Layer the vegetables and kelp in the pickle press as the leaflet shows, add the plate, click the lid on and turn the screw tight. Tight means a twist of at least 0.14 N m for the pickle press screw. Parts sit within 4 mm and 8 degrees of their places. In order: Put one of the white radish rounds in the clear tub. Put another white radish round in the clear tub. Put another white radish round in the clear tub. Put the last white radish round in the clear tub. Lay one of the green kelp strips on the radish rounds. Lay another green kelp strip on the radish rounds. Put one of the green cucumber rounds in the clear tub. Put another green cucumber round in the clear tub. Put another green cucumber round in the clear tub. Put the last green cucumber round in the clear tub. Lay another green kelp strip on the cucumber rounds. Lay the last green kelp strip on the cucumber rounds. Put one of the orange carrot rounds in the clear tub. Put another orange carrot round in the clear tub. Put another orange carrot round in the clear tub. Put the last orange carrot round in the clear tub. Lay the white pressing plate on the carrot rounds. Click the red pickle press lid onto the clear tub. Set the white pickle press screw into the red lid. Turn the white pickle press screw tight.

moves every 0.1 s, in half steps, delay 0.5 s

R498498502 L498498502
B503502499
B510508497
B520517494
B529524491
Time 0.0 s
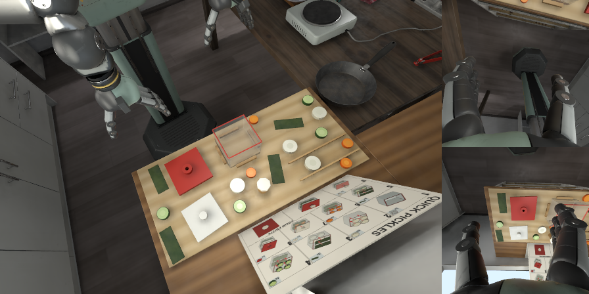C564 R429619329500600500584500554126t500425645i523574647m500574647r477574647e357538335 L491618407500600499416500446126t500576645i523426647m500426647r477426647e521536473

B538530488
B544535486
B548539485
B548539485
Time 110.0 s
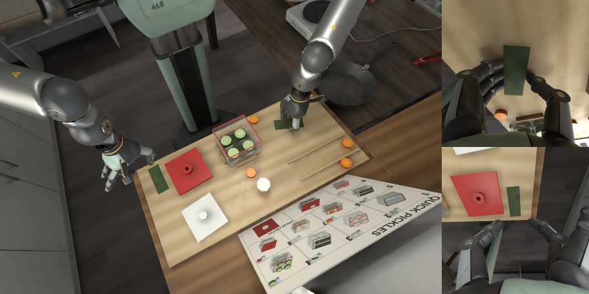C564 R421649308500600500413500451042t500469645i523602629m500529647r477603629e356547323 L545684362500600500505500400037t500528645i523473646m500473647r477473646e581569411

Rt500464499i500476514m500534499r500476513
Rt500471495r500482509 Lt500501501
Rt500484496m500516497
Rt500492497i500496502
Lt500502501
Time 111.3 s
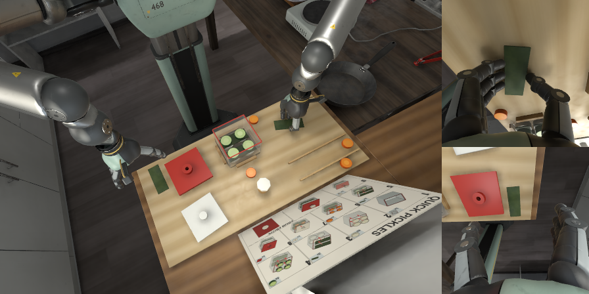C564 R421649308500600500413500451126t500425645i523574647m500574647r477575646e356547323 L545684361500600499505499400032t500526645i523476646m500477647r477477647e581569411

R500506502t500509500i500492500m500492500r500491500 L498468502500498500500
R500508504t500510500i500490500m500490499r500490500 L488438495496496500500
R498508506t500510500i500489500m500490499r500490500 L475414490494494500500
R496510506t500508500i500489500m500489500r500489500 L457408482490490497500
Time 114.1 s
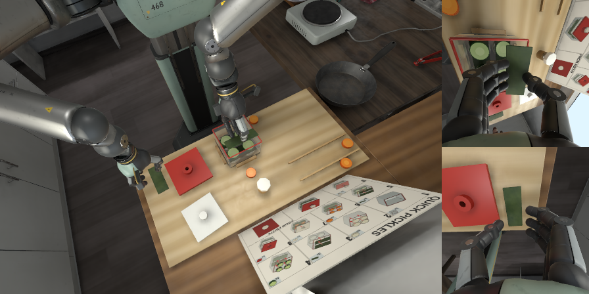C564 R420668310500600500413500451038t500470645i523526646m500527647r477526646e357561320 L497655335518592464540460418023t500522645i523481647m500481647r477481646e543547375

hold
hold
hold
hold
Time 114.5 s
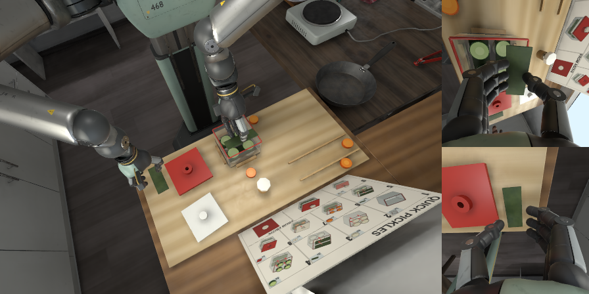C564 R420669310500600500413500451038t500471645i523527646m500527647r477527647e357562320 L497655335518592464540460418023t500522645i523481647m500481647r477481646e543547375

R502506504500498500500 L498508506498498500500
R503514506e504518496 L495518508
R504528504e506530495 L498536506
R502540504e504528494 L500550502
R502544502 L500556502498500502500
R502542502 L500554502
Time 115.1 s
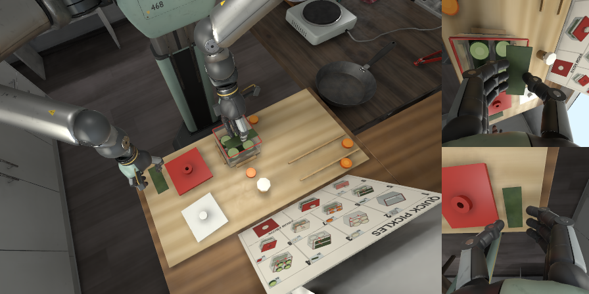C564 R420670310500600500413500451038t500471645i523527646m500527647r477527647e357562320 L497656335518591464540459418023t500522645i523481647m500481647r477481646e542548375

R502530504 L500538502
R502518504 L500526504500500500500
R500506502 L500510504t500498499i500500499m500501500r500501500
R500502502 Lt500501500i500498500m500498500r500498500
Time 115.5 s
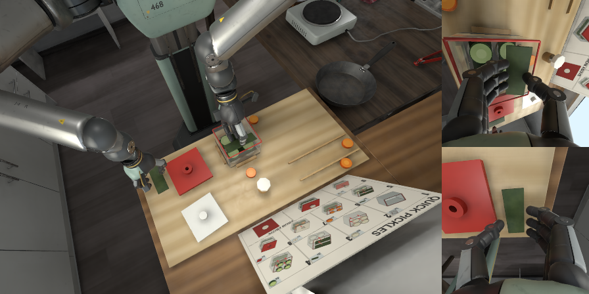C564 R420678310500600500413500451038t500471645i523527646m500527647r477527647e359568319 L496666336518591463541459418023t500522645i523481647m500481647r477481646e541556372

Lt500503500i500497500m500496500r500496500
Li500497500
hold
hold
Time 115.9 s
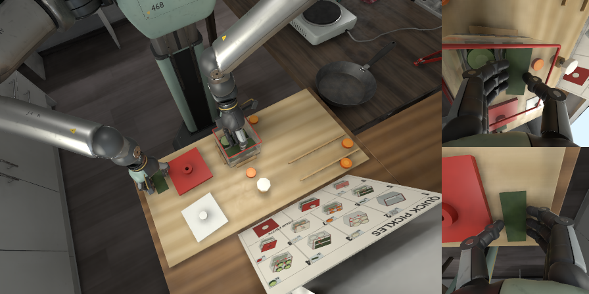C564 R420683310500600500413500451038t500471645i523527646m500527647r477527647e360570318 L496673335518591463541459419023t500522645i523481646m500481647r477481646e540561371

hold
Rt500502500i500499500m500499500r500498500
Rt500505500i500495500m500495500r500495500
Rt500509500i500492500m500492500r500491500
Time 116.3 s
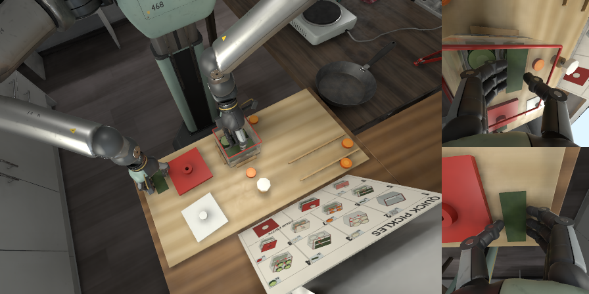C564 R420683310500600500413500451038t500471645i523527646m500527646r477527647e360570318 L496673336518591463541459419030t500524645i523477646m500477647r477477646e540561371

Rt500512500i500489500m500489500r500489500
Rt500510500i500493500m500492500r500493500
Rt500505498i500498499m500498499r500498499
R500500504t500504498i500498499m500498499r500498499 L502498502
R500488504500500500500 L502484502
R502468504t500504499 L504464502500498500500e505470506
R513436509498508502500 L514436503502492500500e509450513
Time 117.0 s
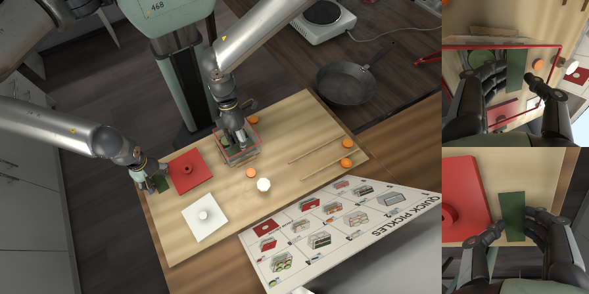C564 R420683310500600500413500451024t500477645i523520647m500520647r477520647e360570318 L496672336518591463541459419030t500524645i523477646m500477647r477477646e540561371

R527414516498518506500 L528414506504484502500e524438526
R546408526497530510500 L552412506506472504500e541440538
R564412531497540512500e583442473 L574424506509462507500e550452546
R577424537497548514500e617422474 L592448506511452509500e552466549
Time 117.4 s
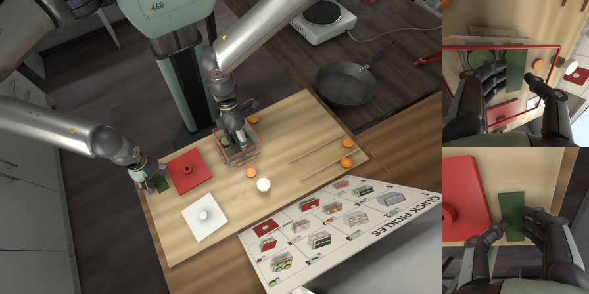C564 R420681310500600500413500451023t500478645i523519646m500519646r477519647e359569318 L496670335518591463541459419030t500524645i523477646m500477647r477477646e541558372

R585436539497554518500e638420481 L602468506511446511500e546466548
R591458542498560520500e653436493 L606484507511444511500e544480546
R594478546502564520500e654456505 L606494505509442513500e550502544
R596492548504564518500e644480512 L606498507509442515500
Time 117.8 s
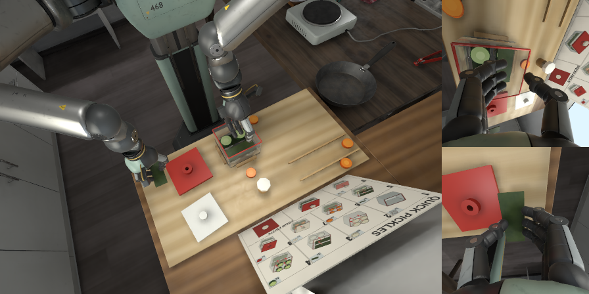C564 R427664314496600499406496466023t500478645i523519646m500519646r477519646e368559315 L504653336521593469554463425030t500524645i523477646m500477647r477477646e549545380

R600496549504564518500e629504515 L606498507507442515500
R598500548507566517500e615512522 L604498507505442514500
R596500546509566515500e596522522 L604498507503442516500
R597500544511566515500e584526523 L606498507501444516500
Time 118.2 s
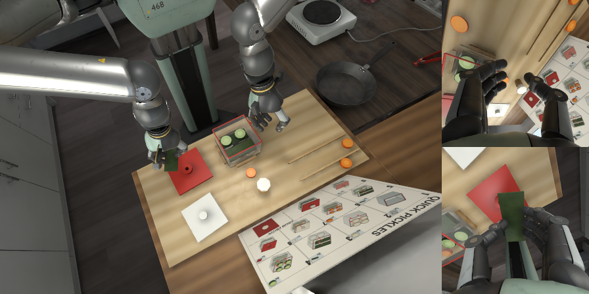C564 R446652322483599501402483507023t500478645i523519646m500519646r477519646e400544314 L527648337522597486583474450030t500524645i523477646m500477647r477477646e560541391

R593500544513562513500e572530522 L602498508499446516500
R579498537513554509500e553532516 L588498507497452512500
R562500531512546505500 L570498506497460510500
R535504517506528502500 L538502501500476506500
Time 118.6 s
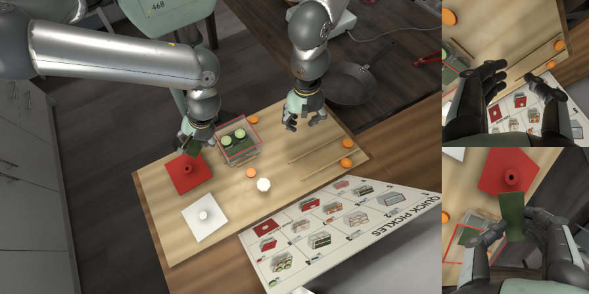C564 R468652332474595517420469552023t500478645i523519646m500519646r477519646e425546318 L550647338513599499599487491030t500524645i523477646m500477647r477477646e571545401

R511506507504512500500 L514506501500490502500
R500504502
R498502502
hold
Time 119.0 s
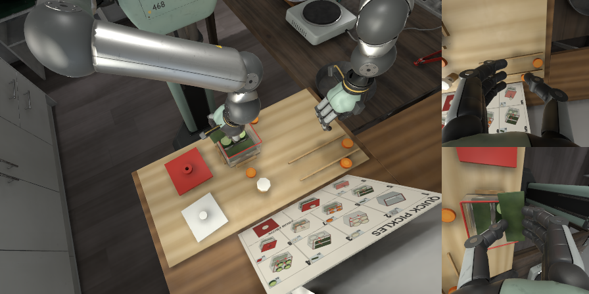C564 R488651341477590537452457577023t500478645i523519646m500519646r477519646e437552321 L572648340502600500596498529030t500524645i523477646m500477647r477477646e577549410

hold
hold
L498498500
hold
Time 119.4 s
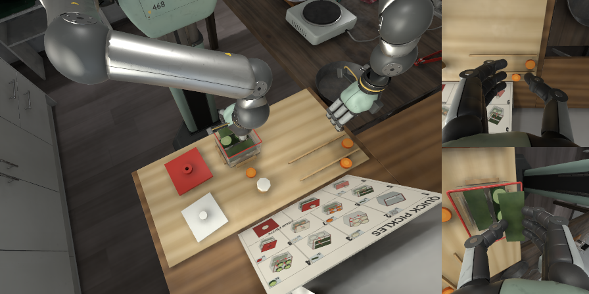C564 R491653342480589541460454579023t500478645i523519646m500519646r477519646e438555321 L576649340500600500593500536030t500524645i523477646m500477647r477477646e578550410

hold
L496498502
hold
R494498501 L496498502
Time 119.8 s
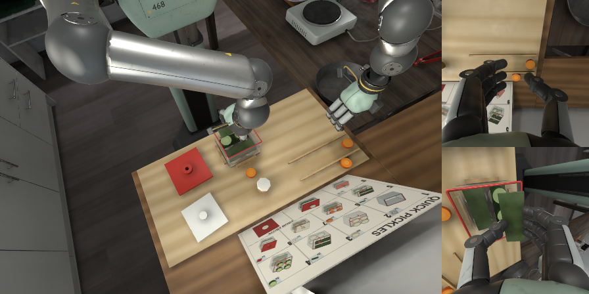C564 R492653343480589541460454579023t500478645i523519646m500519646r477519646e438555321 L576649340500600500593500536030t500524645i523477646m500477647r477477646e578550410

L494498501
hold
hold
hold
R494508503498502500500
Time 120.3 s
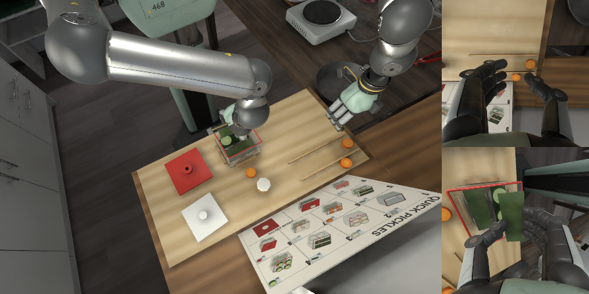C564 R491653343480589541460454579023t500478645i523519646m500519646r477519646e438555321 L576649340500600500593500536030t500524645i523477646m500477647r477477646e578550410

R492520505
R492538503
R496552502
R498560502
R498558502
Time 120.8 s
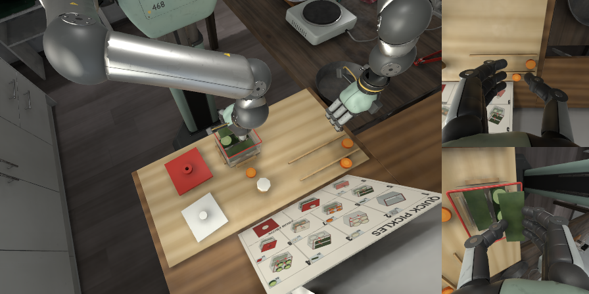C564 R491653342480589541460455580023t500478645i523519646m500519646r477519646e437555321 L576649340500600500593500536030t500524645i523477646m500477647r477477646e578550410

R496544502
R498526502500500500500i500498500
R498510502t500502499i500499500m500499500r500499500 L496496502
Rt500499500i500502500m500502500r500502500
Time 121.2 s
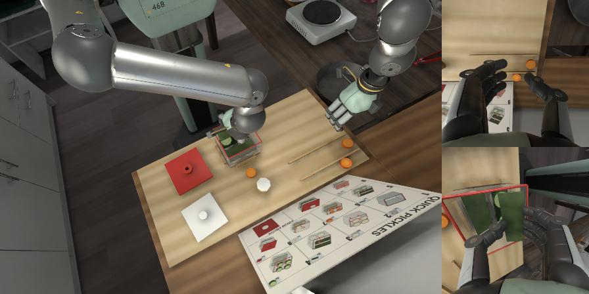C564 R490662343480589541461455580023t500478645i523519646m500519646r477519646e439562321 L575649340500600500593500536030t500524645i523477646m500477647r477477646e578550410

Rt500497500i500504500m500504500r500504500
hold
hold
hold
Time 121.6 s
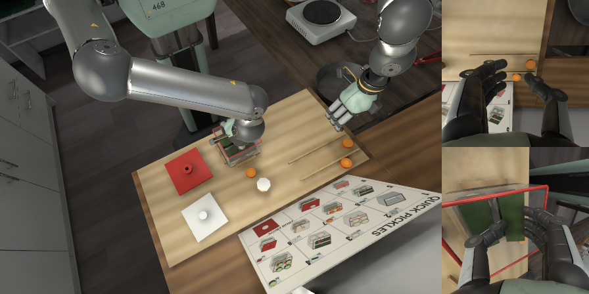C564 R490671343480589541461454580023t500478645i523519646m500519646r477519647e441567321 L576649340500600500593500536030t500524645i523477646m500477647r477477646e578550410

hold
Li500499501
Lt500508502i500488503m500493502r500488503
Lt500524505i500463503m500476504r500463503
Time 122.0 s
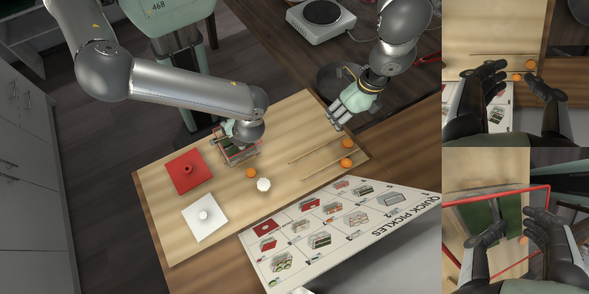C564 R490671343480589541461455580028t500476645i523522646m500522646r477522647e441567321 L575649340500600500593500536030t500524645i523477646m500477647r477477646e578550410

Lt500538504i500437492m500464503r500436492
Lt500541499i500440485m500457498r500440485
Lt500530496i500460484
Lt500518496i500482489m500483496r500483490
Lt500512496i500489492r500489491
Li500492494r500491493
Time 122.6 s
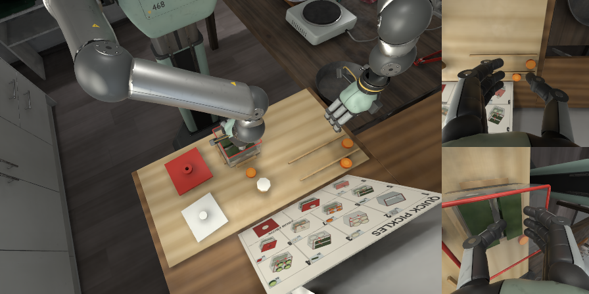C564 R490671343480589541461455580029t500475645i523522646m500522646r477523647e441567321 L575649340500600500593500536055t500536649i523456651m500463650r477455651e578550410

R496496502i500501500 Lt500502498i500493495m500501499
R496484502 L498498500t500496499m500505499
R496466500 L498498498t500492500i500499499m500508500
R488438497496504498500 L500498496t500490500m500509500
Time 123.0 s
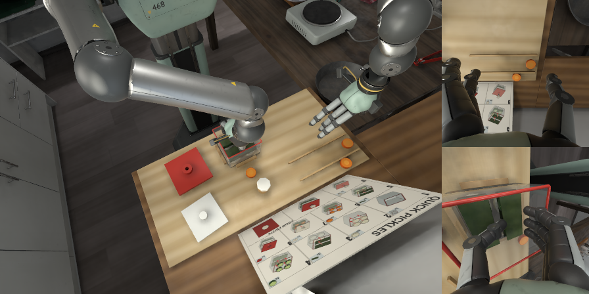C564 R490671343480589541461455580029t500475645i523522646m500522646r477523647e441567321 L576649340500600500593500536125t500570647i523405635m500428647r477405635e578550410

R475416492492508497500 L503498492t500489500m500510500
R453412480488514495500 L501500488500498500500t500491500m500511500
R436424471485518493500e404442474 L501502484t500493500m500511500
R423450463479522492500 L506506480t500495500m500511500
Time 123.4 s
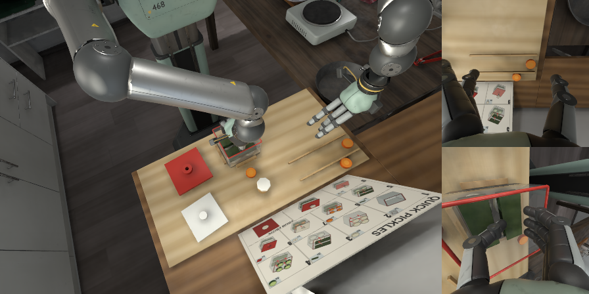C564 R490669343480589541461455580029t500475645i523523646m500523646r477523647e440564321 L576649340500600500593500536123t500572645i523397629m500430647r477397629e578550410

R419474463476524494500 L508510479498500502500t500494499m500511500
R419490463476526494500 L510514477t500493499m500511500
R421496461476526494500 L512516475t500492499m500512500
R421498463476526496500 L512518475500500502500t500492500m500512500
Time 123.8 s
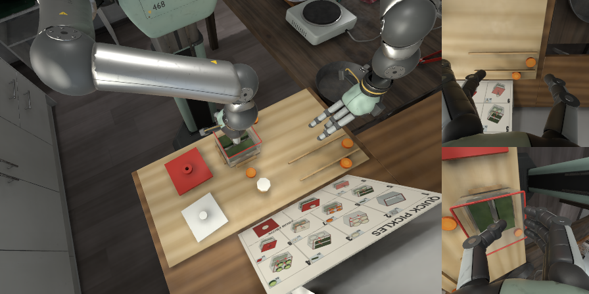C564 R484652340486592535466462586029t500475645i523523646m500523646r477523647e422552315 L577649337500600500593500537099t500560645i523397629m500443647r477397629e576551407

R421498463474524498500e421490505 L510518475t500491500m500511500
R432500470478520500500e439492507 L508522477t500491500m500505500
R448500478484516501500e455496506 L510522479498500500500t500491500m500505500
R467504487490510501500 L512526481t500491500
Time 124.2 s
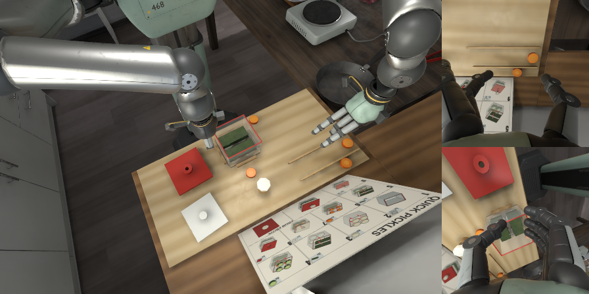C564 R467647331496598520482480596029t500475645i523523646m500523646r477523647e398548312 L579652332499600499593501537080t500553645i523397629m500456647r477397629e574553402

R486506495494504500500 L512526481t500490500m500502500
R496504500498502500500 L509528483498500502500t500498500m500504499
L507526483t500498500i500504504m500506499r500503503
R500500502 L507526487t500498500i500499500m500499500r500501500
